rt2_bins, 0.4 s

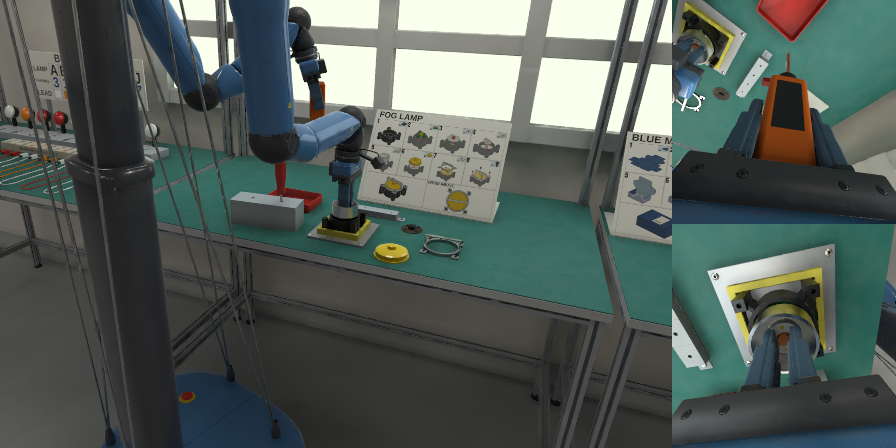R 420 -168 81, -4 -1 -100, -95 -30 4, 15. L 528 23 310, 20 -19 -96, 71 70 1, 46. Base. Camera -590 -914 567, 73 56 -40, 62 -78 3

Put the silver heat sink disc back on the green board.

0 129 129 124 125 137 128 235 128 128 128 128 128 128 156 128 128 128
